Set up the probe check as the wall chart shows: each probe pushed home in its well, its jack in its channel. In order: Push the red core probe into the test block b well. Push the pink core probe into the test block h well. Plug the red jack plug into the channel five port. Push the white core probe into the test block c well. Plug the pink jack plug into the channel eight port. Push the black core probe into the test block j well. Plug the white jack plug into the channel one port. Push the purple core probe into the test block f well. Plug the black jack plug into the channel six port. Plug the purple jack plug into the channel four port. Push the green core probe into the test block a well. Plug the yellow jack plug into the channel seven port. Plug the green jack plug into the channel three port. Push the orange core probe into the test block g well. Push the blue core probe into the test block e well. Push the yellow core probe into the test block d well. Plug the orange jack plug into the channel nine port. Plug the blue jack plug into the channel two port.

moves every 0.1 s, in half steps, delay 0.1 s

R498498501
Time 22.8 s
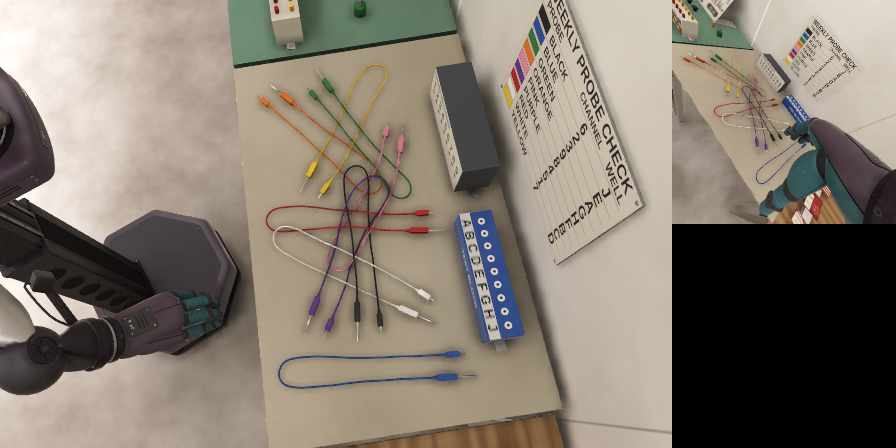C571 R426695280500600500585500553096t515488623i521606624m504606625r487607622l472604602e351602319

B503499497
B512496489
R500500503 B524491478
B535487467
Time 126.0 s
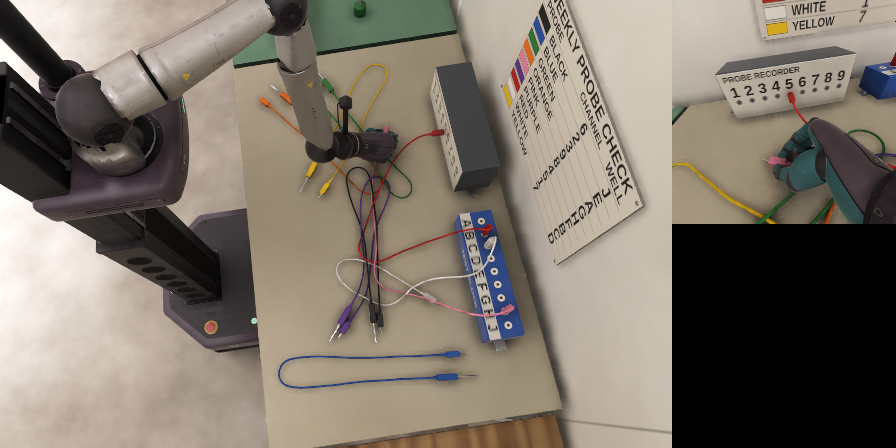C571 R515789413519574564596500471001t515535624i516558625m506544572r490541563l479539556e465669408

Rm500500497l501501498
Rm500500497r500500497l500501498
hold
Rm500500497r500501497l500500498
hold
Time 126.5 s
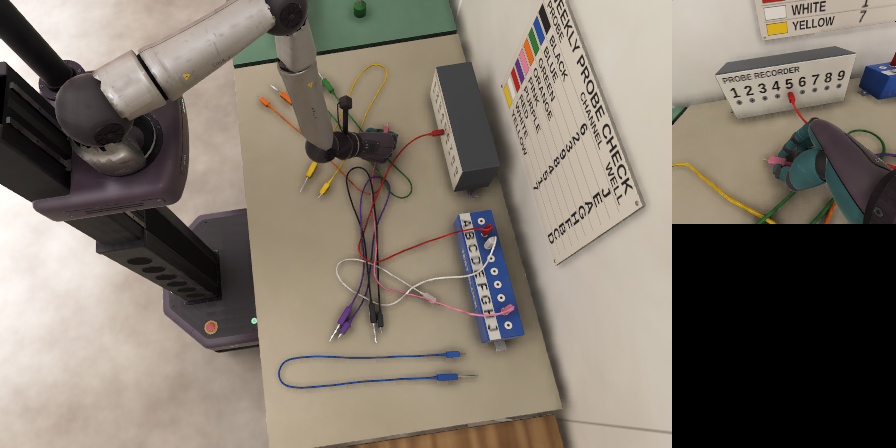C571 R515789413519574564596500471001t515536624i516558625m506544567r490541559l479540553e465669408

Rm500500497r500501498l500501498
hold
Rm500500497r499501498
hold
R498494497
R498486497
R499468496499504498500
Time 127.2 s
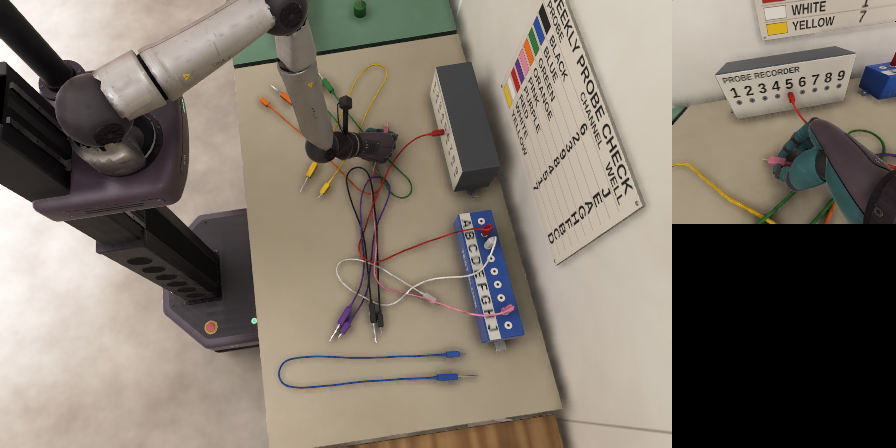C571 R515788413519574564596500471001t515536624i516558625m507545563r490542556l478541551e465668408

R501446492499512496500
R508426484497526492500e477436523
R515408471495546486500e461426538
R524406459492564483500e445430553
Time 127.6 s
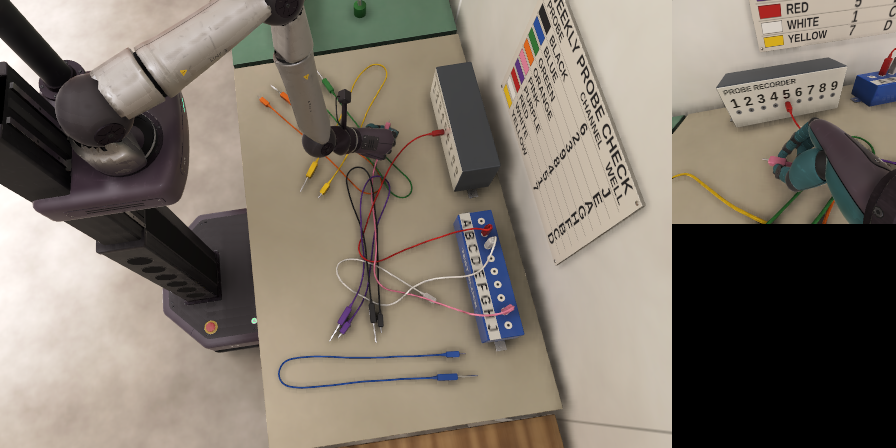C571 R517779411527574561593497462001t515536624i516558625m507545563r490542556l478541551e462659411

R531414448491578482500e437442559
R536432442492586486500e437464559
R539454437494588492500e452482545
R544476436499582498500
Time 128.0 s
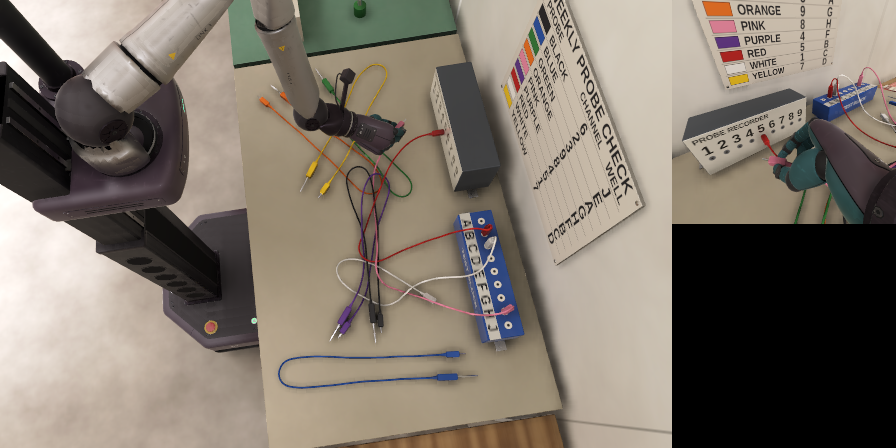C571 R523766402556573539567486427001t515536624i516558625m507545563r490542556l478541551e452651420

R545496434506574505500
R548510435515564509500
R548522435520554510500
R547532443523542507500
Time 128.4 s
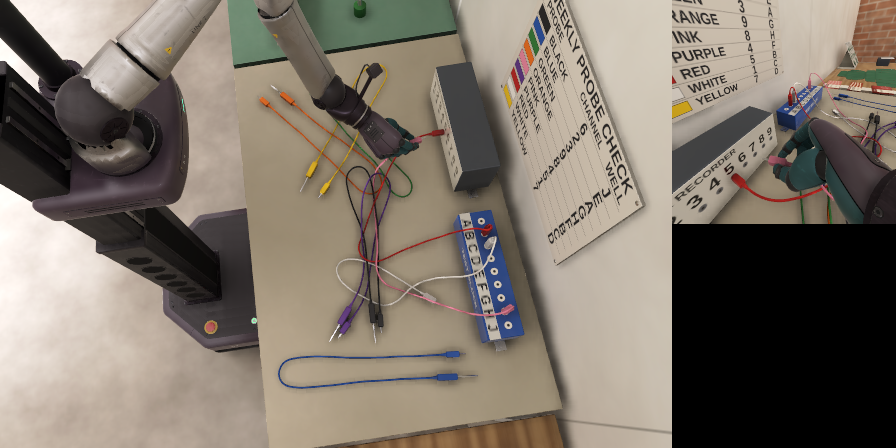C571 R531764392566573517536489407001t515536624i516558625m507545563r490542556l478541551e453651419

R545542457521530507500
R542548472515520503500
R537550486
R529544495
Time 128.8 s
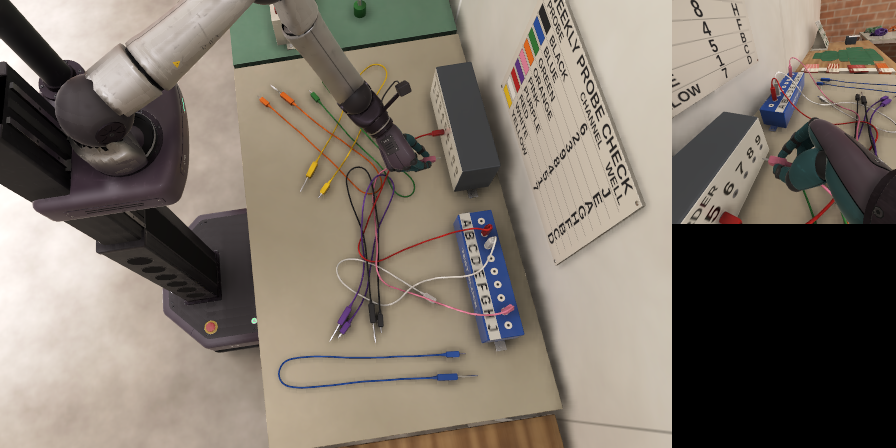C571 R539771384566574512516502401001t515536624i516558625m507545563r490542556l478541551e462654410

R520530500
R512516499
hold
hold
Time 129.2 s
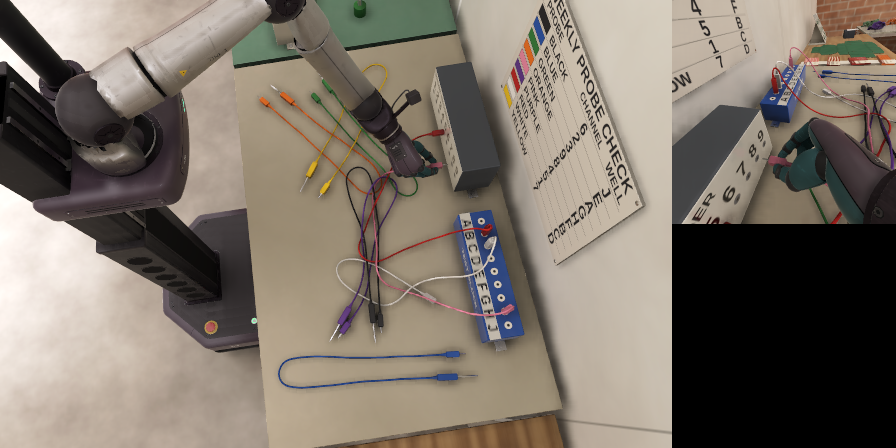C571 R543777384566574512514503401001t515536624i516558625m507545563r490542556l478541551e465661407

hold
hold
R500498500502500499500
R503500500502500496500
R507500502501500494500
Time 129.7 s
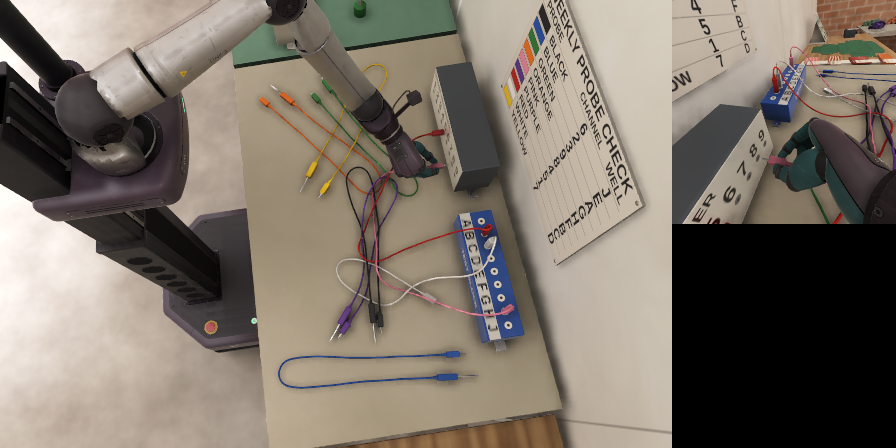C571 R544778384566574512515504401001t515536624i516558625m507545563r490542556l478541551e465662407

R508502501501500494500
R511502501
R511500501
R512498503
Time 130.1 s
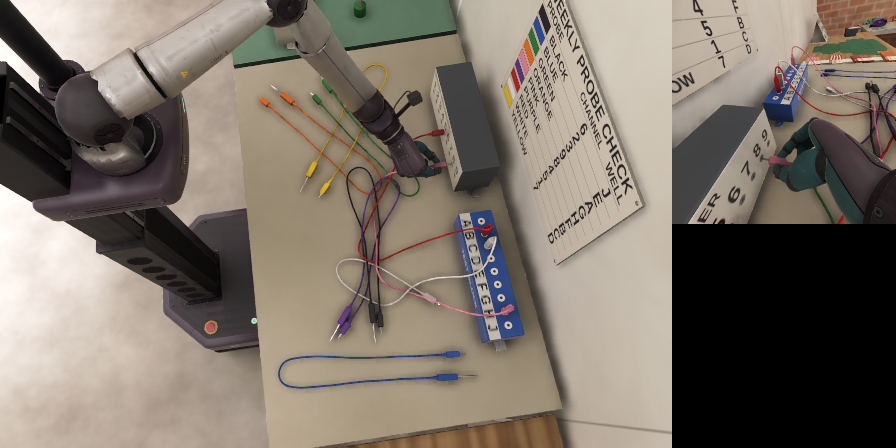C571 R545778384568572512515503401001t515536624i516558625m507545563r490542556l478541551e465663408

R508498504
hold
hold
hold
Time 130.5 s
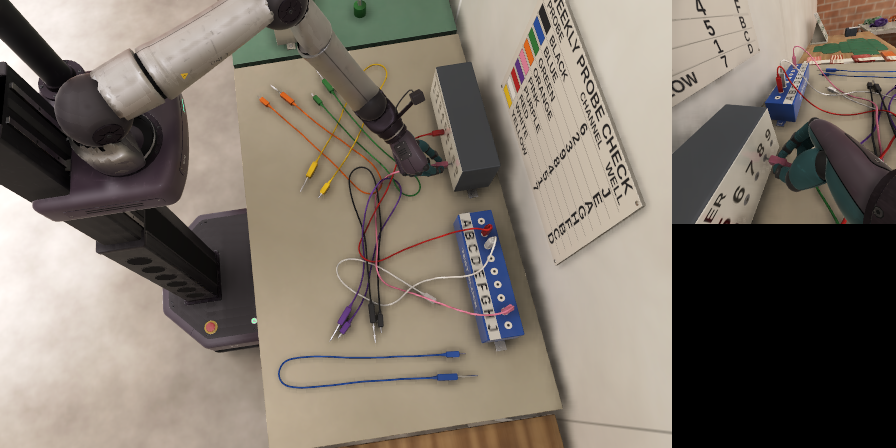C571 R546778385568572512514503401001t515536624i516558625m507545563r490542556l478541551e466664407

R505498504500500503500
R508496507501498504500t504528487i505474488r500501500
R512496509t505535481i507467482
R515496509t505536481i507466481
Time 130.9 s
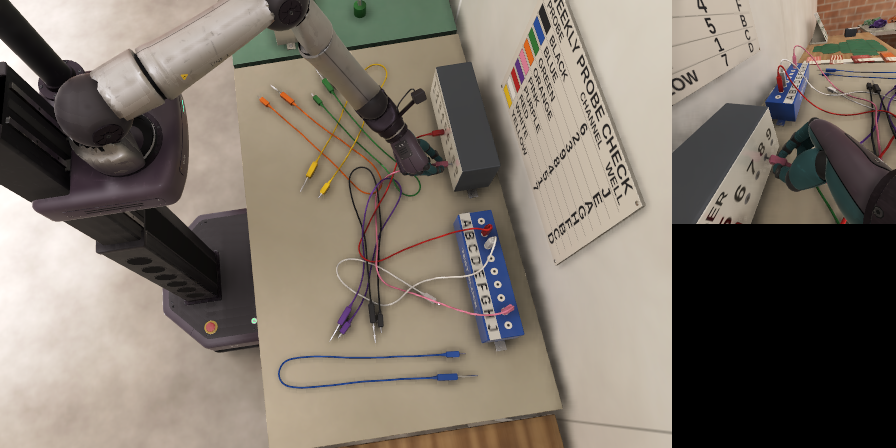C571 R547778385567573512514503401000t516536624i516558625m507545563r490543556l478541551e466663406

R517496509500500500500
R520496510t505534482
R519496508
R520496510
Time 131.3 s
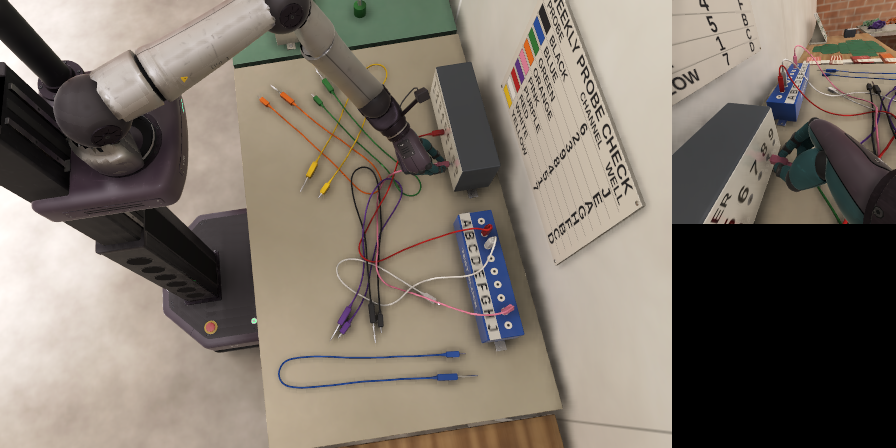C571 R548778385566574511513503401000t515538623i516559625m507545563r490543556l478541551e467664405

Rt505534482i507464480l500500499
hold
hold
R517498509
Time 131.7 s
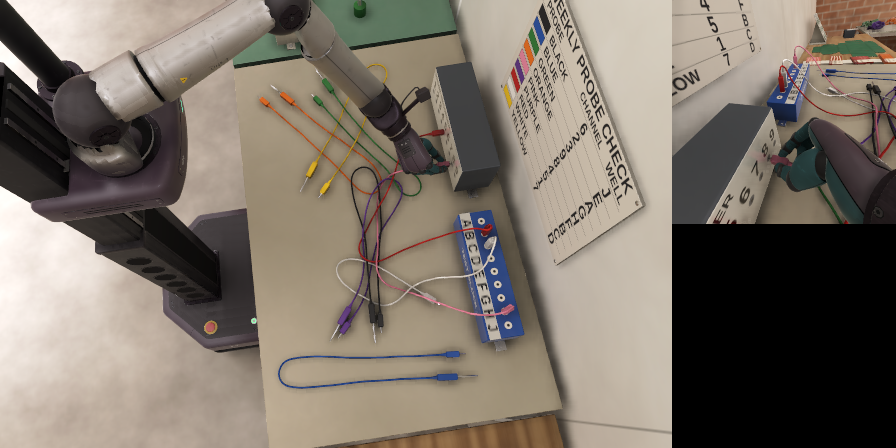C571 R548778385566574511513503401000t513538623i516559625m507545563r490543556l478541551e467664404

hold
hold
R507496509
R502494509e493496511
R500494510
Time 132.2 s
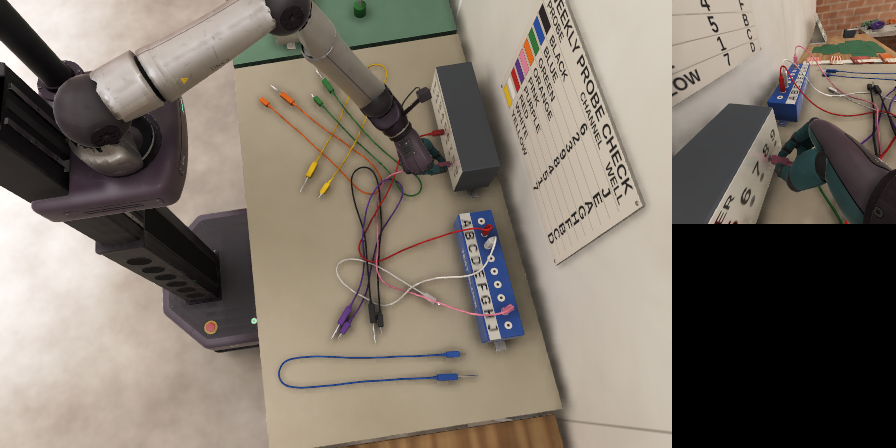C571 R548778385566574511513503401000t513538623i516559625m507545563r490543556l478541551e467664405

R503494510
R506494511
R510494510
R513494510
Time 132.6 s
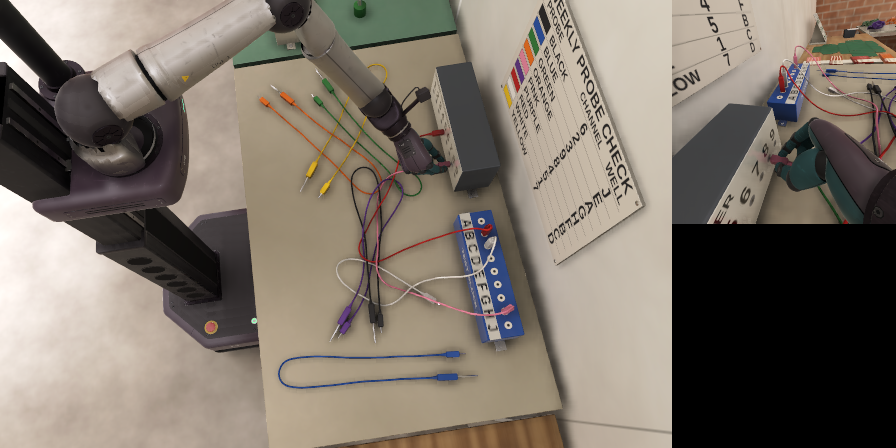C571 R548778385566574511513503401000t514539623i516560626m507545563r490543556l478541551e467664405

R514494512
R514494512
R514494512
hold
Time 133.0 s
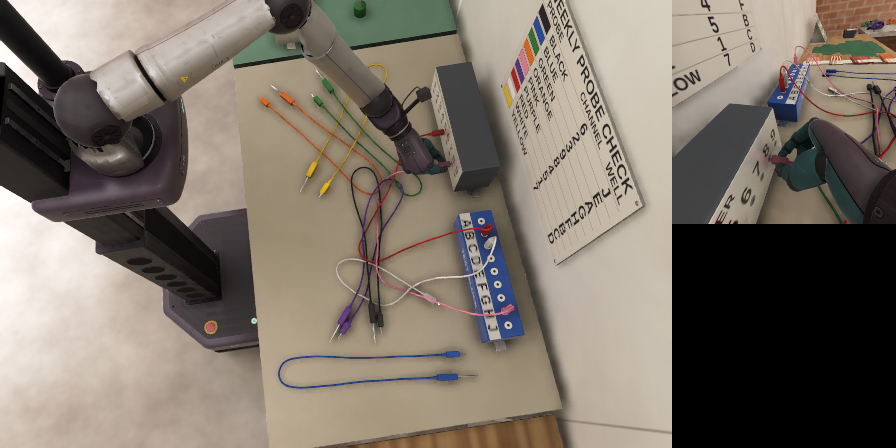C571 R548778386566574511513503401000t513539623i516560626m507545563r490543556l478541551e467664405

hold
R508496507t505525488i506471486
R504498502t502509497i502489497
R500498500t500499500i500501500
R496500498t500497500i500503500
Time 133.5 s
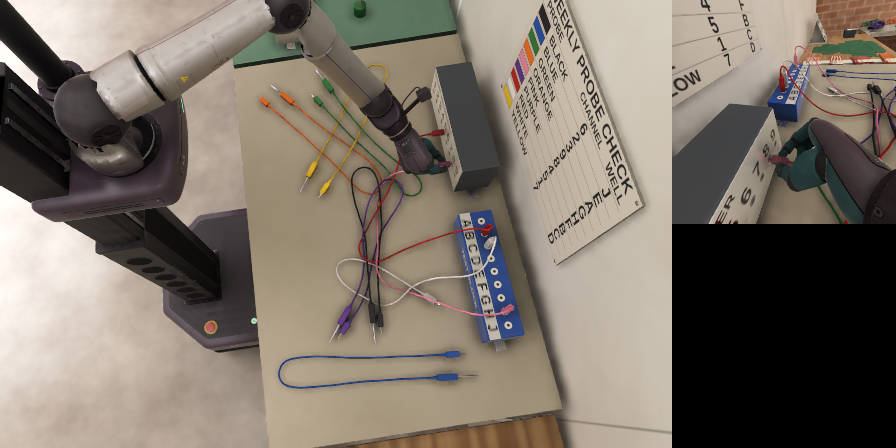C571 R548778386566574512514503401000t513538623i515561626m507545563r490543556l478541551e467664405

R491502495502498496500t500497500
R480502490503498490500
R470504488503498485500
R463504485504498482500
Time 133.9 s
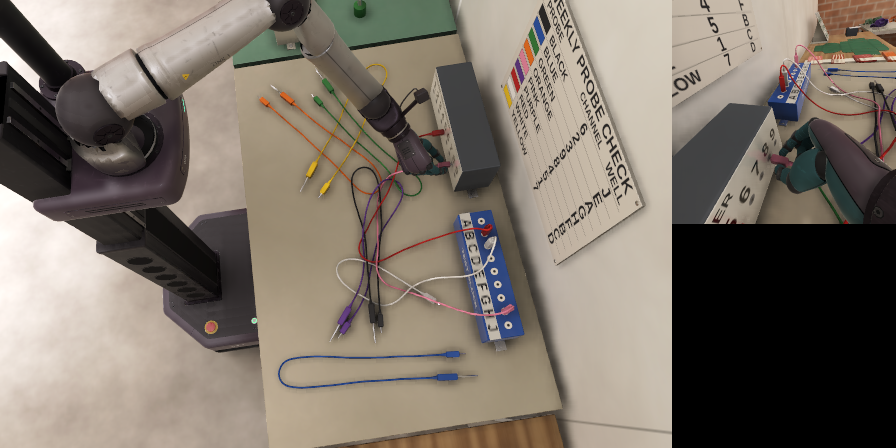C571 R547778385569572513515504401004t513535623i515563626m507545563r490543556l478541551e465665408

R465506487504498482500t501498500i500499500m500500502r500499501l500499501
R471504489503498485500e476522534
R481502492t501498501m500498504r500500503
Rt501498501m500499507r500499504l501499504
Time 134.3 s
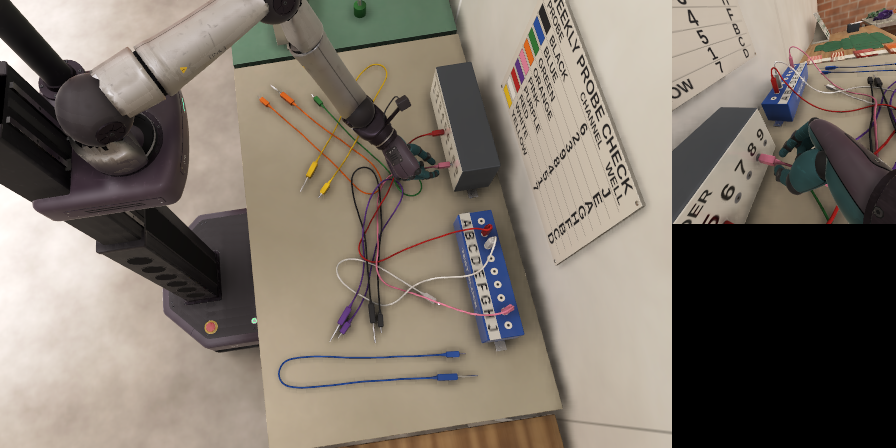C571 R543779384574565515516504401005t513534623i516563626m507544564r490542557l478541551e462667413

Rm500500505r500497505
Rm500500503r500498506l501498504
Rm500500502l501499505
Rm500500502r500501503
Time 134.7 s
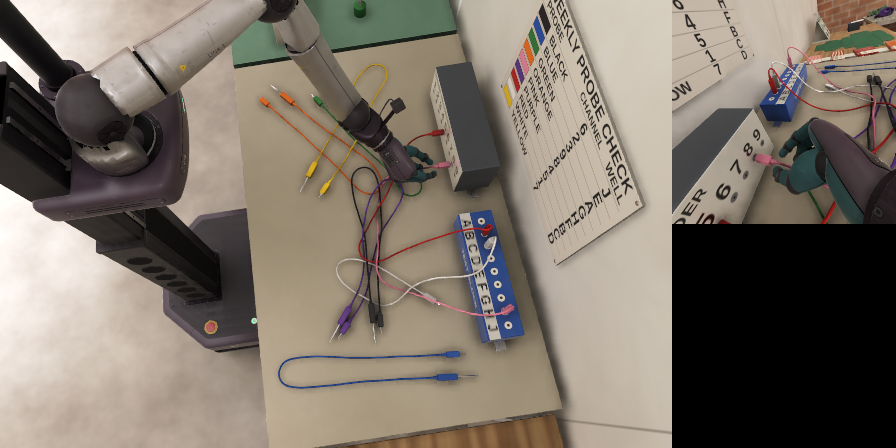C571 R542779383576564515517504401006t514532624i516563626m507543570r490540563l479539556e460668415

R502498499500502500500t501504501i501494500m499501504r500500502
R506498501498504501500
R506498501498504501500t501505500i501494500m500500502
R504498499t500506500i500494500
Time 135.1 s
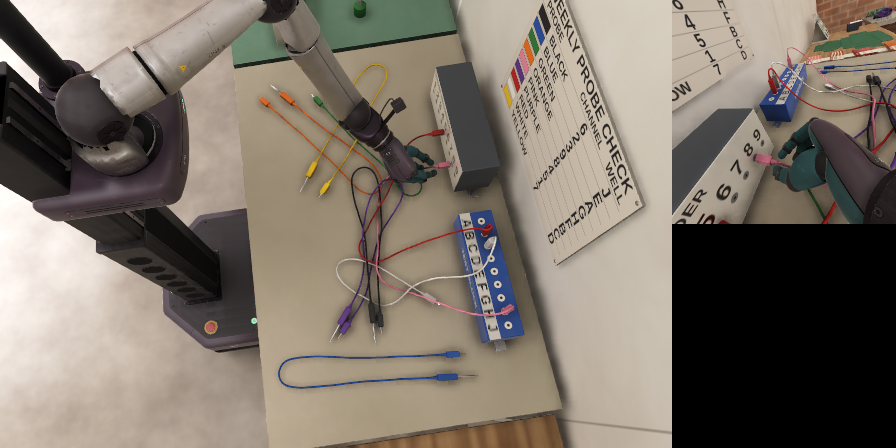C571 R542779383575564514515504401001t515535625i516558626m506544574r490540566l479539559e461668414

R503498498500502500500t500506500i500494500
R506498498t500502499
R510498500t501509497i502489497m500500499r500500499
R511498501t502515495i503484495m500500497r500500497l500501498
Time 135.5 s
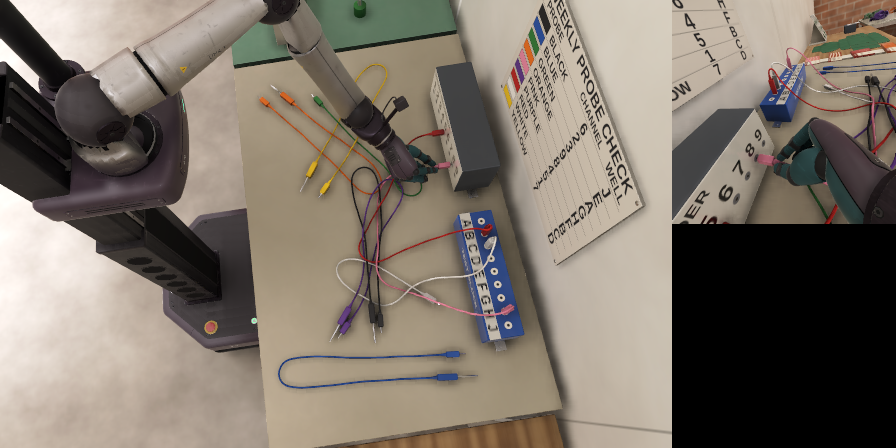C571 R543779383575564513514503401000t514537625i516555626m506543574r490540566l479539559e461668413

R512496503t503519494i503482493l501500497
R514494505m500500497r500500497l501500497
R515494506m500500497r500500497l501501497
R518494507m500500497r500500497l501500497
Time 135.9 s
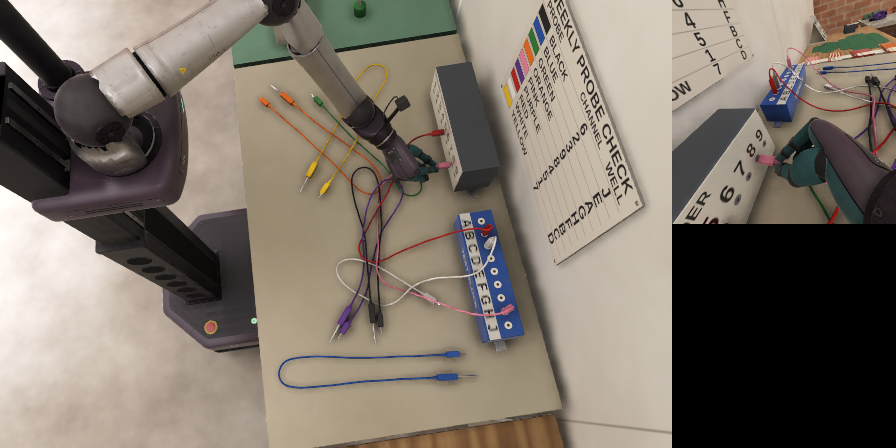C571 R543779384575565513514503401000t512538625i516554626m506543571r490540563l479539557e462668413

R519496505m500500497r500500497l500500498
R521496507m500500497r500501497l500500498
R522496506
Rm500500497r500501498l500501498
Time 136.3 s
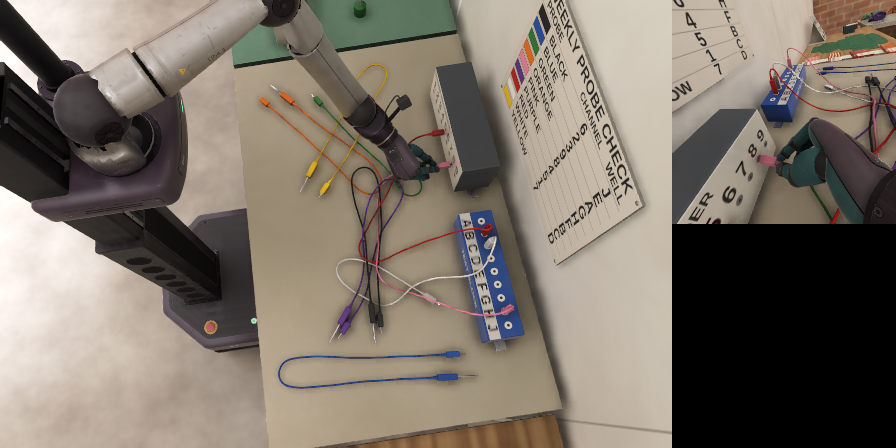C571 R544779384575565512513503401000t511539624i516554626m506544567r490540559l479539554e462668412

hold
hold
Rm500501498r500501499l500501499
hold
hold
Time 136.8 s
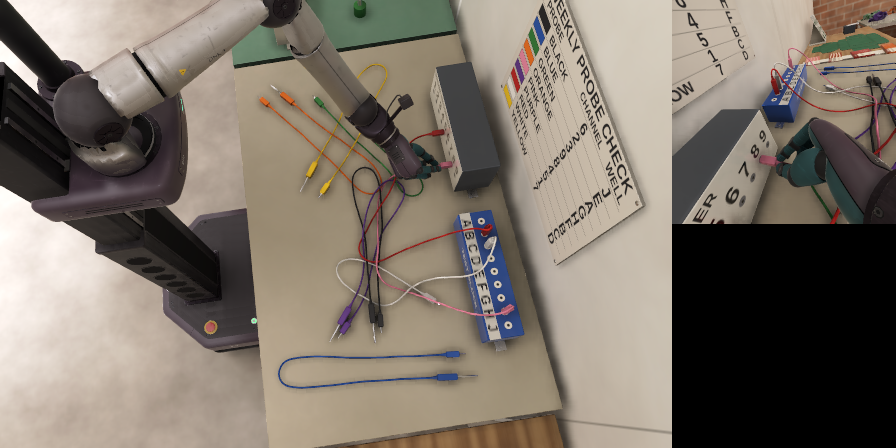C571 R545779384575565512513503401000t511539624i516554626m507544564r490541557l478541551e462668412

R510498503t505511496i502488495m500500502r500500502l500500501
R506498501t504499499i500501499m500499507r500499506l501499505
R502498499t504492500i499509499m500498508r500499505
R498498497t504491500i499510499m500500505l500499503
Rt503491500i499510499m500500502r500500502l500498503
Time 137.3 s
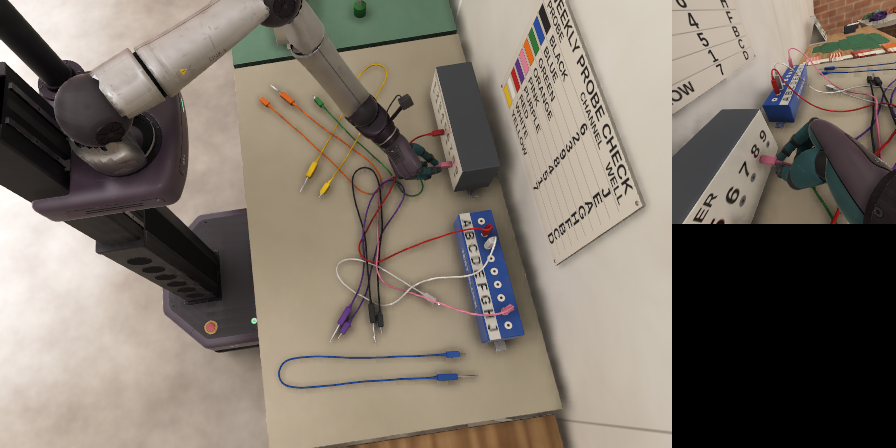C571 R545779384575564513514503401001t514535624i516558625m507543570r491541562l479540556e462668412

R492498496t501496500i500505500m500500502
R490494497t500499500i500501500m500500502r500500502
R486490495m500500502r499500502l500500501
R477480493i500498500m500500502l500501501
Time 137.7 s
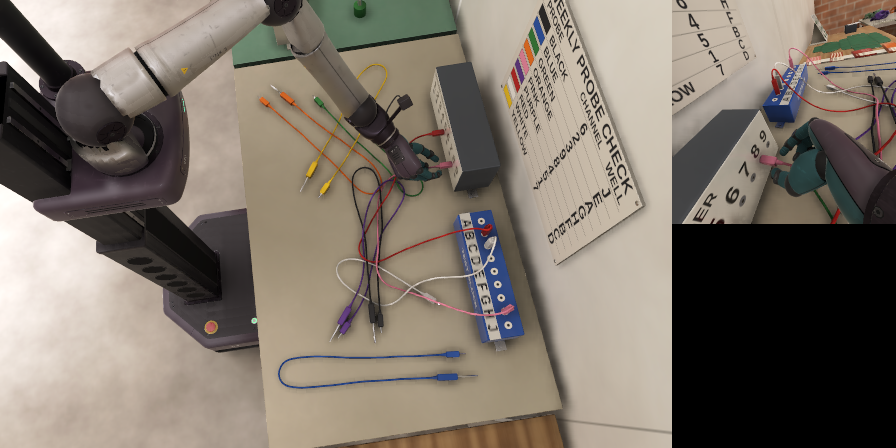C571 R544779384575564513514504401010t516529624i515566625m507543572r491540564l479538558e462668413

R464470490r500500502
R451454482500506500500l500501501e479450519
R441440470500514500500e478436514
R438426449500528503500e484420499
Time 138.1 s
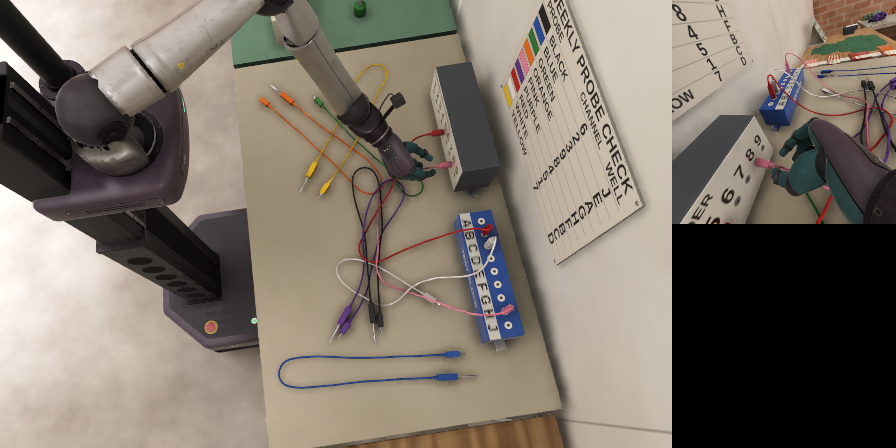C571 R539774383576564513514504401009t515529624i516564625m507543574r490540566l478539559e460663415

R438418427500542503500
R442416406499558506500
R444422389501570507500
R444436376502580509500
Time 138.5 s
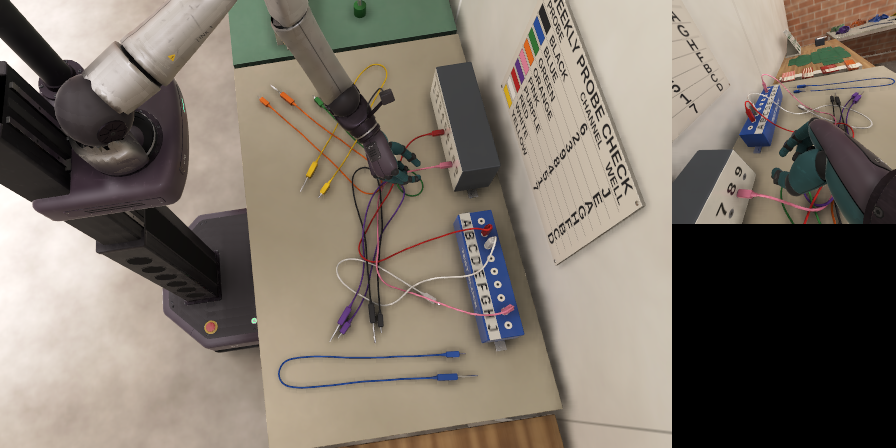C571 R528760369575566493488503401009t515529624i516564625m507543574r490540566l478539560e459645409

R445452368502586509500
R445474363502590509500
R445494360505590509500
R446518362506588508500
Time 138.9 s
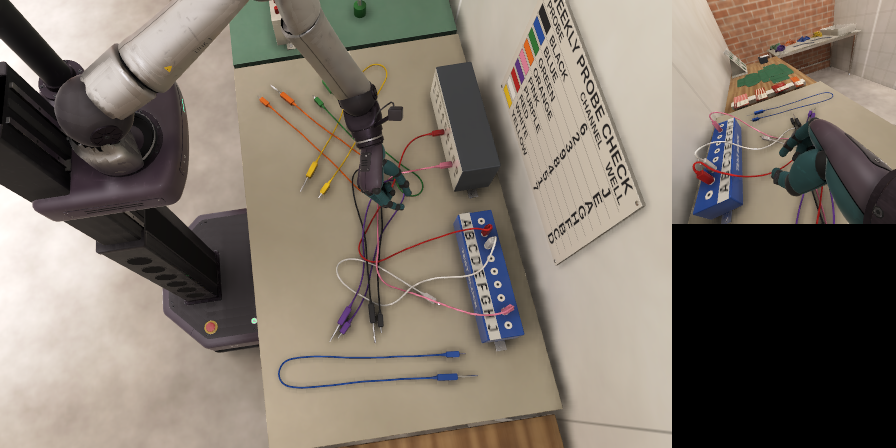C571 R519752347561569460443503418009t515529624i516564625m507543574r490540566l478539560e467639392

R449540365506586508500
R452562373505582506500e553580393
R457580379506576505500
R462590395505564504500e539604387
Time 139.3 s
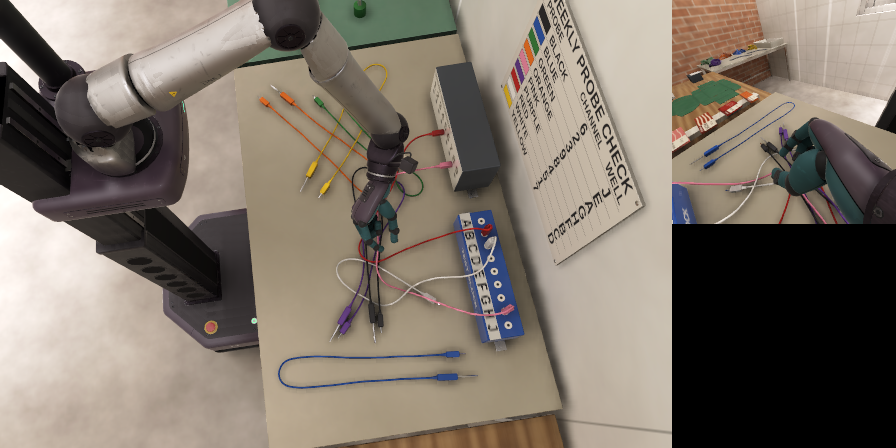C571 R510759324532572439411502455009t515529624i516564625m507543574r490540566l478539560e476650374

R467594412505554504500e526604386
R475586436504538502500e515596412
R482574458503526500500e507584441
R491554479e501558466
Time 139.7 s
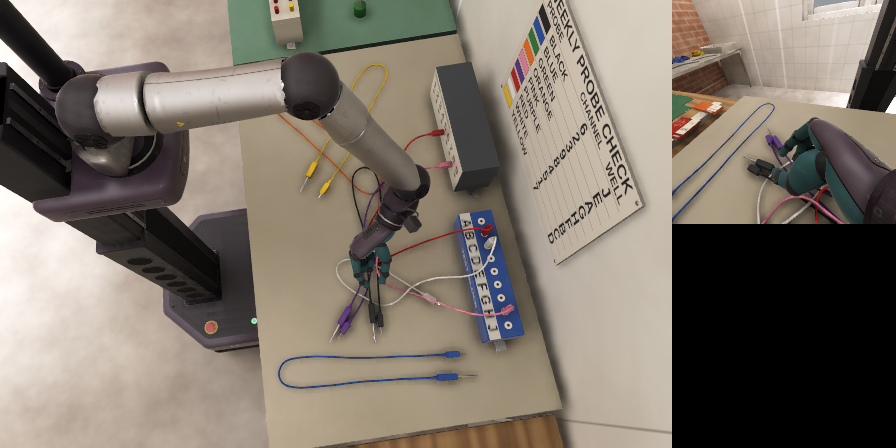C571 R505773310513574434402501481009t515529624i516564625m507543574r490540566l478539560e479663360

R494536492e500538477
R498518497
hold
hold
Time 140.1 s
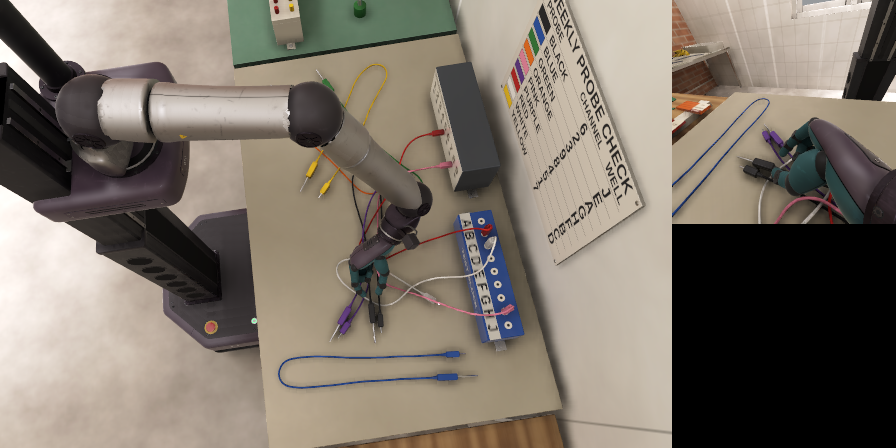C571 R504781308509574434401501487009t515529624i516564625m507543574r490540566l478539560e479671355

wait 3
R498498501
hold
hold
R498504491t500502500i500499500
R497508480500502500500t500506499i500494499m500500499r500500498l501500499
R496516465498504501500t500502500i500499500m499500500r499500500l501500500
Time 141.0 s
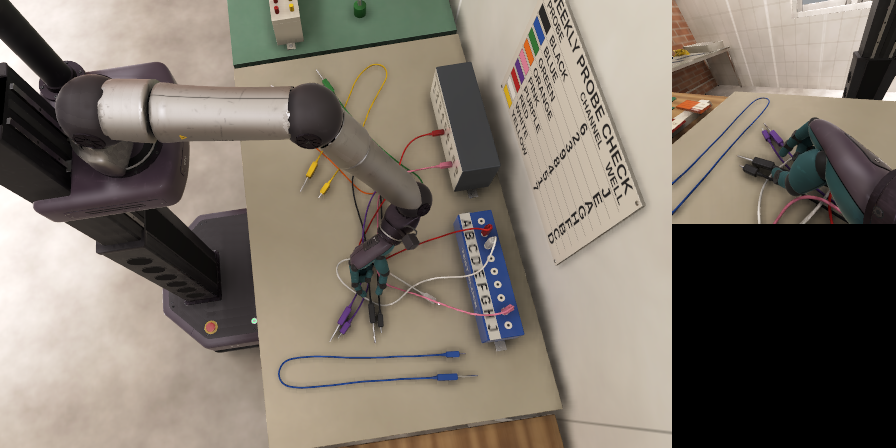C571 R504781308510574434401501487009t515530624i516564625m507543574r490540566l478539560e479671355

R495522458t500506498i500494498m500500499r500500499l500500499
R496522465t500501500i500500501m500500501r500500501l500500501
R497518477500502500500t501505499i501495499m500500499r500500499l500500499
R497510490t501508498i502492498m500500497r500500497l501500497
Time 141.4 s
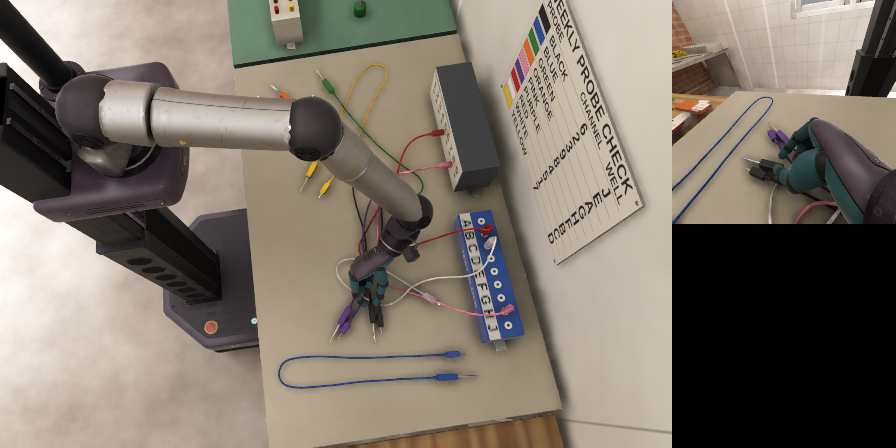C571 R503785301508574433401500489001t515535623i516559625m507543574r490540566l479539559e479676351

Rt499496501i499503500m500500501r500500501l500500501
Rt499493502l500500502
Ri498508502m500500502r500500502l500500502
hold
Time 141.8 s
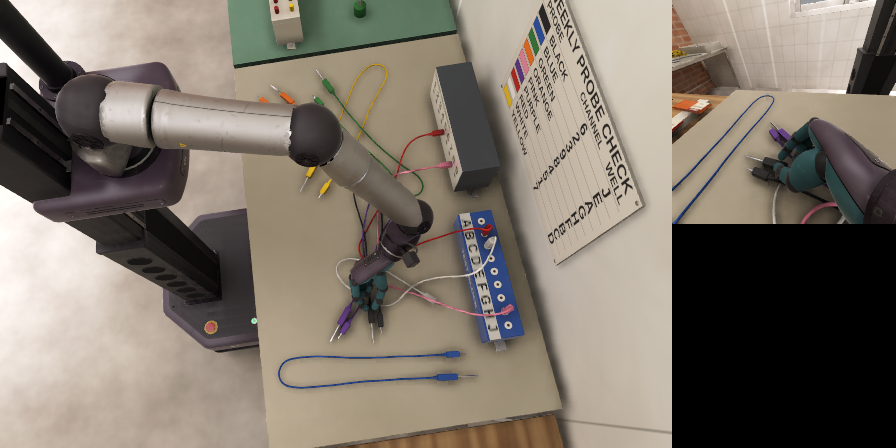C571 R503786301507574433401500489002t515534624i516559624m507543574r490540566l479539559e479677350

hold
R499502498
R498506497
R498508497501500502500
R496510498
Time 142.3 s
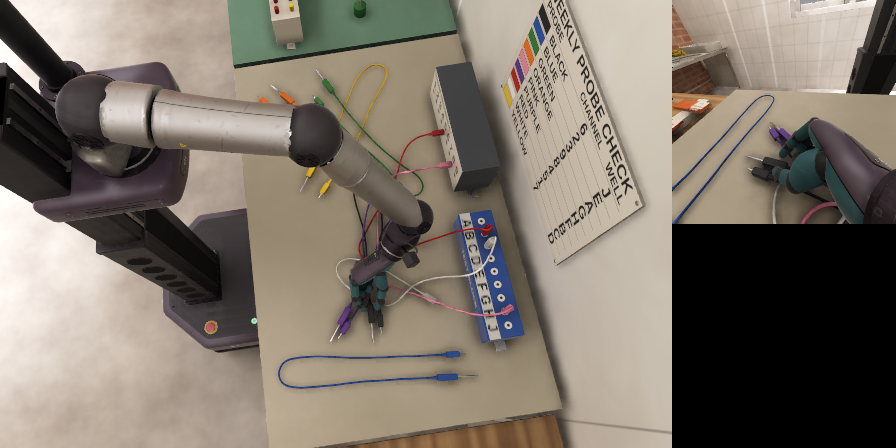C571 R503786300507574433401500489006t515531625i515562625m507543574r490540566l479539560e479678350

R497510500
R497512500
R497510500
hold
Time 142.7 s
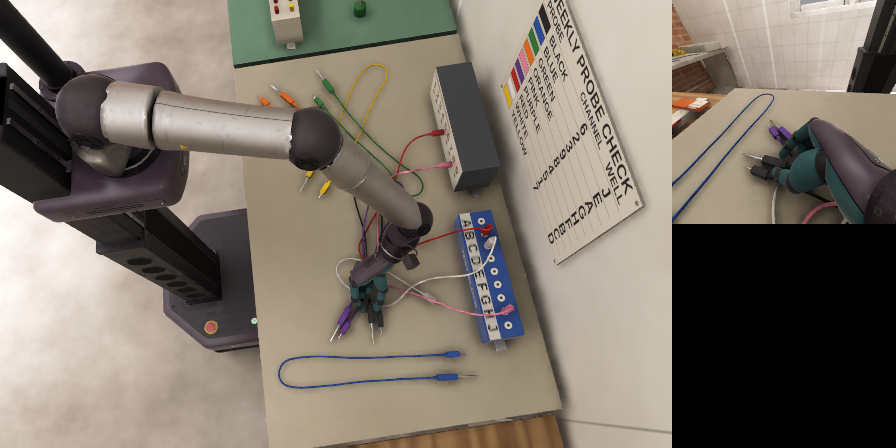C571 R503788300507575434401499489006t515531625i515562625m507543574r490540566l479539560e478680350

hold
hold
R500498500t500506500i501496500
R503496500
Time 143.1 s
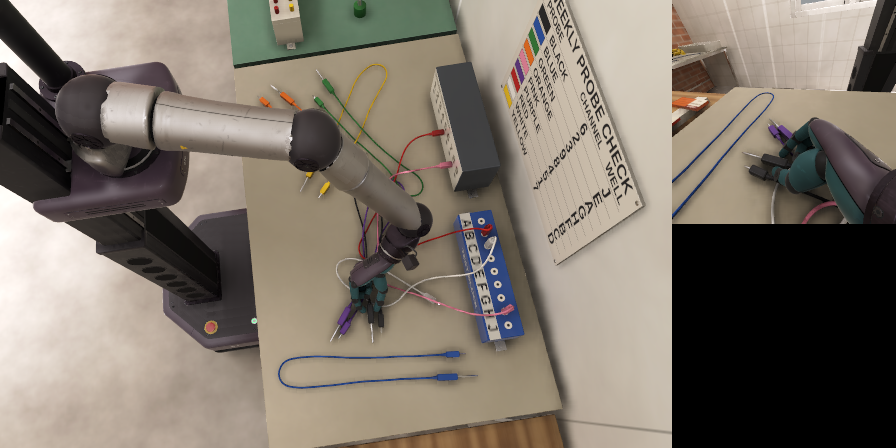C571 R503789300507575434401500489005t515532625i515561625m507543574r490540566l479539560e478681350

Rt500506500i501496500
Rt500505498i500495498
Rt502514495i502486495m500500498r500500498l500500498
Rt503523490i504478490m500500497r500500497
